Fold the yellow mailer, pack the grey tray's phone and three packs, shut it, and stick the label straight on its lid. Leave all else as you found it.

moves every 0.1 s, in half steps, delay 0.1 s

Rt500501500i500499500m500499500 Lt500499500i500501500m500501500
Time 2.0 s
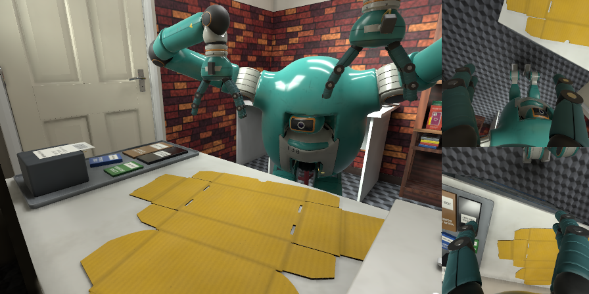C517 R501527427500600500593500463126t500425646i512574647m488574647e452483482 L578511380500600501407500537126t500575645i512426647m488426647e651470376

R488498472496502492500t500509500i500491500m500491500 Lt500491500i500509500m500509500
R471498430492502482500t500512500i500488500m500488500 Lt500488500i500512500m500512500
R459498401490504476500t500511499i500489499m500489499 Lt500489500i500511500m500511500
R458498393488504474500t500508499i500490499m500490499 Lt500492500i500511500m500511500
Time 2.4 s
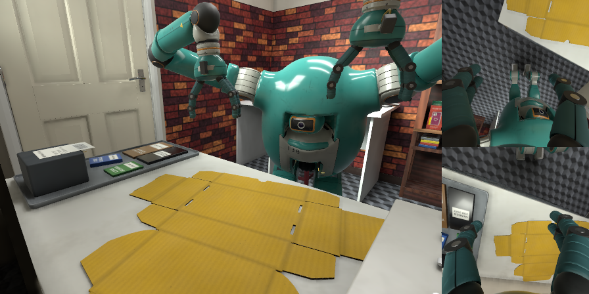C517 R496526414511599495592488462108t500437646i512562647m488562647e452485479 L578511380500600500407500537108t500564646i512438647m488438647e651470376

R458496393486504472500t500506500i500489500m500489500 Lt500494500i500511500m500511500
R458496393486504474500t500506500i500488500m500488500e505504462 Lt500494500i500511500m500511500
R458496393486504474500t500506500i500488500m500488500 Lt500494500i500511500m500511500
R460496393484504474500t500507500i500488500m500488500 Lt500493500i500511500m500511500
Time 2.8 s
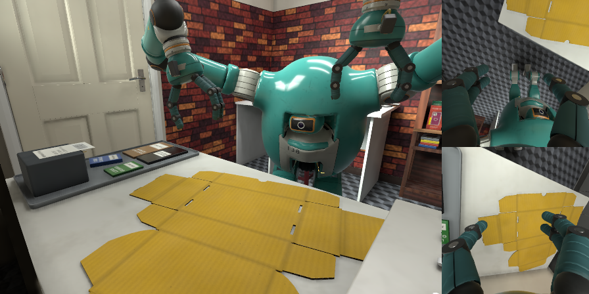C517 R489526394529595487587469461089t500444646i512550647m488550647e452487473 L578511380501600500407500537090t500557646i512449647m488449647e651470376

R460498393486504474500t500508500i500488500m500488500 Lt500492500i500511500m500511500
R460498393486504474500t500509500i500488500m500488500 Lt500492500i500511500m500511500
R458508399486504474500t500509500i500488500m500488500 Lt500491500i500512500m500512500
R451524405486504474500t500509500i500488500m500488500e525532426 Lt500491500i500512500m500512500
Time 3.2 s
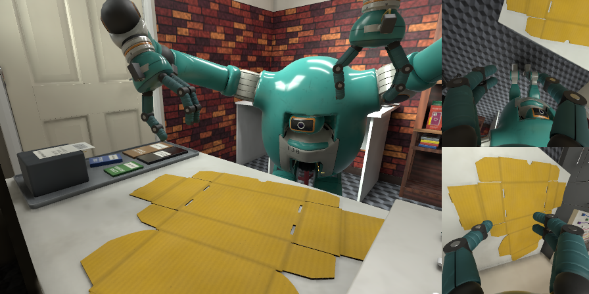C517 R480525371547585478577448463065t500453646i512535647m488535647e455491459 L578511380501600500407500537068t500547646i512463647m488463647e650470376

R451552429490504482500t500509500i500495500m500495500 Lt500491500i500506500m500506500
R451582459t500512500i500495500m500495500 Lt500489500i500506500m500506500
R460602485t500512500 Lt500488500
R470608496t500502500i500497500m500497500 Lt500498499i500503499m500503499
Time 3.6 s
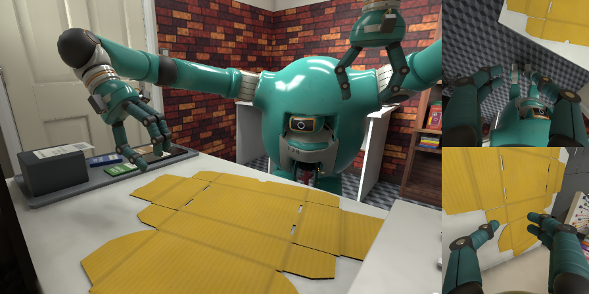C517 R470538358555579473570438464044t500466646i512527647m488527647e459499446 L578511380500600500407500537046t500535646i512472647m488472647e650470376

R484580498t500510498i500491498m500491498e496532498 Lt500492498i500508498m500508498
R494538500t500503499i500498499m500498499 Lt500495500i500501500m500501500
Rt500512497i500494498m500494498 Lt500492498i500504499m500504499
Rt500500501i500504501m500504501 Lt500486496i500508498m500508498
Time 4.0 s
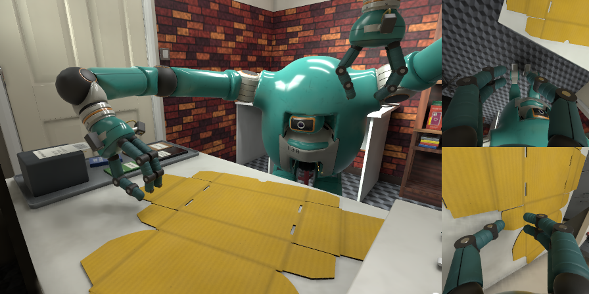C517 R467552358555579472570438464031t500474645i512521645m488521645e458506445 L578511380500600501407500537033t500527645i512477646m488477646e651469376

Lt500500501i500498501m500498501
Lt500504502i500495501m500495501
L498502504502500502500
L494504510506498504500
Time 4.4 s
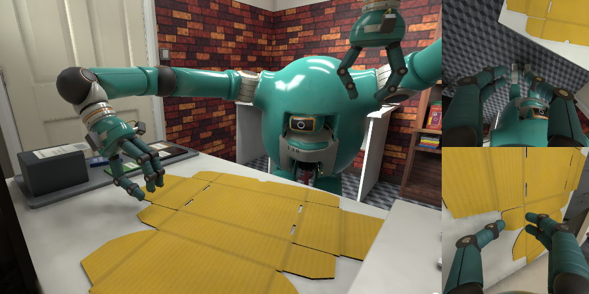C517 R467552358555579472570439464033t500474645i512524646m488524646e458506445 L578511380500600501407500537031t500525645i512476646m488476646e651469376

Ri500501500m500501500 L492506518510496506500
L488506524516494510500
L484506532520494514500e512506500
L479506538524492516500e514504502
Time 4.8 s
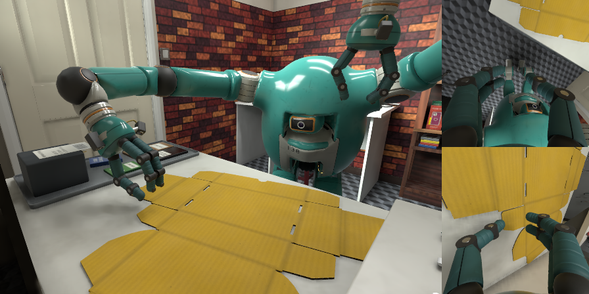C517 R467552358555579472570439464035t500474646i512525646m488525646e458506445 L576513385494599510406491534034t500526645i512474646m488474646e651471375

L475502546528488518500e516506500
L473498552532486518500e516510498
L471492556538482521500e520514498
L469486558544478521500e522516498
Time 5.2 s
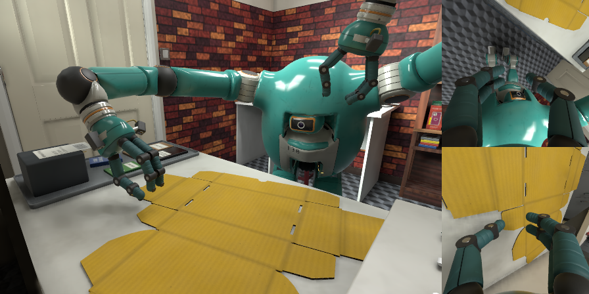C517 R467552358555579472570439464035t500474646i512525646m488525646e458506445 L570513396479593529406473521034t500526645i512474646m488474646e655472375

L467478558548476521500e524516498
L463468555552470521500e526518498
L461458549556466521500e528518500
L461448539562462519500e530518502
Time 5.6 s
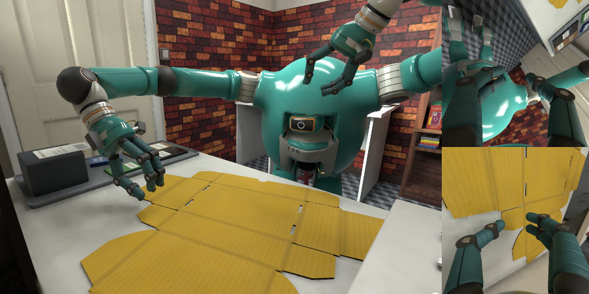C517 R467552358555579472570439464035t500474646i512525646m488525646e458506445 L561505410455570555412456484035t500526645i512474646m488474646e661476375

L462442527566458517500e530520502
L462436511570454513500e532518504
L462434491574450511500e534522505
L464440471576448507500e534520507
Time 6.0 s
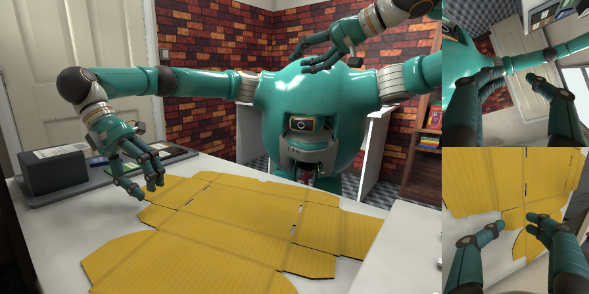C517 R467551358555579472570439464035t500474646i512525646m488525646e458506445 L553493413432538563427465442035t500526645i512474646m488474646e666479376

L471448452578446503500
L475458432580442499500
L481470414582440497500
L484482400584440493500
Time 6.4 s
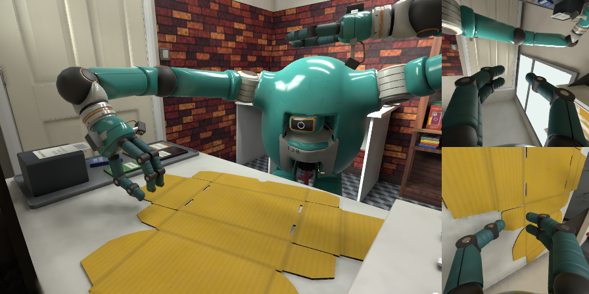C517 R467552358555579472570439464035t500474646i512525646m488525646e458506445 L545481398407503536465518408035t500526645i512474646m488474646e674484378

L482492394580442493500
L474494394572442491500
L467498403562446489500e472484490
L465500415554448487500e458484483
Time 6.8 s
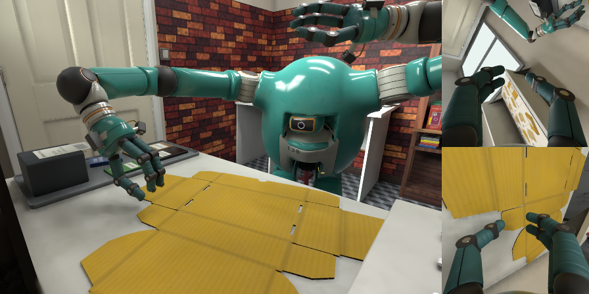C517 R467552358555579472570439464035t500474646i512525646m488525646e458506445 L541479377400500500500562422035t500526645i512474646m488474646e674484378

L469512428548452483500e450486481
L475518442544456483500e448482485
L483528456542458479500e448480487
L492536468540458475500e448478491
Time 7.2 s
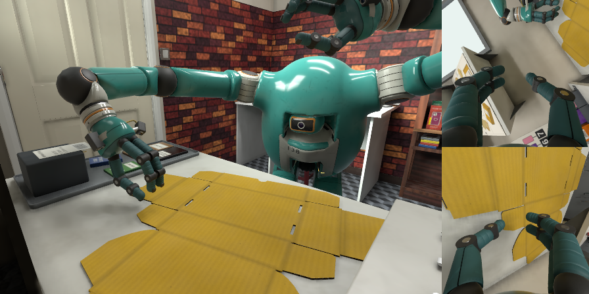C517 R467552358555579472570439464035t500474646i512525646m488525646e458506445 L535483362407518469531583455035t500526645i512474646m488474646e665481375

L500542480538460473500e450478493
L508546490534464471500e452480495
L518546498532466470500e456482497
L526550502530466470500e460484499
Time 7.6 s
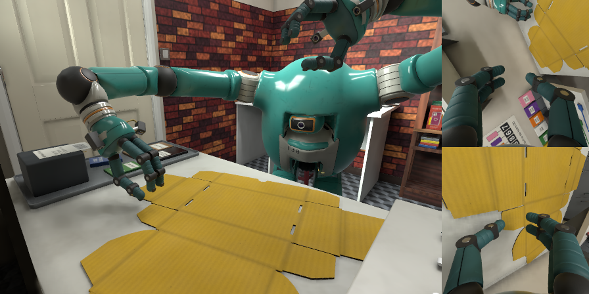C517 R467551358555579472570439464035t500474646i512525646m488525646e458506445 L536493358425547454557582491035t500526645i512474646m488474646e654476373

L532552504528468468500e464490497
L540550503526470468500e468498496
L546550503526470470500e474504494
L546546505522472472500e480510492
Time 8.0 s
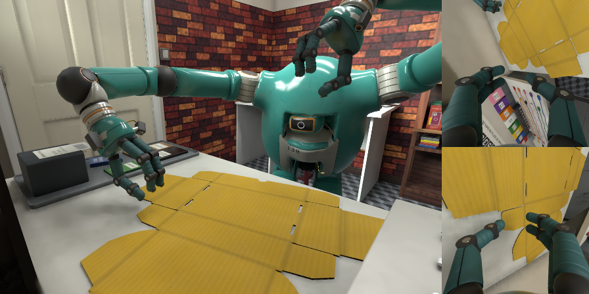C517 R467552358555579472570439464035t500474646i512525646m488525646e458506445 L544505359449572452572566522035t500526645i512474646m488474646e647474373

L546542505520476474500e482510494
L544538505518478476500e486510494
L542530505516480480500e488510494
L538526505512482480500e490510494
